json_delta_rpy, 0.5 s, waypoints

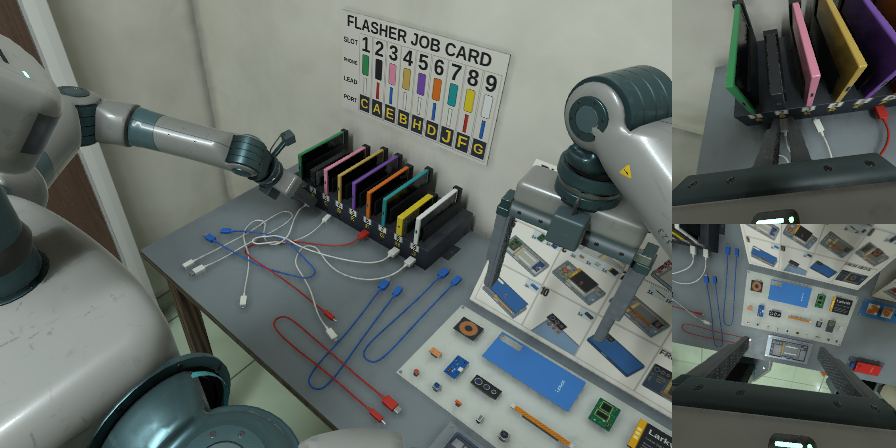R 490 -325 287, 0 0 -100, 0 -100 0, 128. L 711 289 28, 63 -4 -78, -6 -100 0, 15. Base. Camera 12 -391 756, 59 50 -64, 64 -77 -1

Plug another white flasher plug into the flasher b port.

{"right": {"position": {"x": 0.2, "y": -0.1, "z": -0.1}, "rotation": {"roll": 0.0, "pitch": -0.1, "yaw": 0.0}}, "left": {"position": {"x": -2.7, "y": 0.7, "z": -0.4}, "rotation": {"roll": 0.0, "pitch": -0.7, "yaw": 0.1}, "grip": 0.00}, "base": {"forward": 0.5, "left": 0.0, "turn_left": 0.0}}
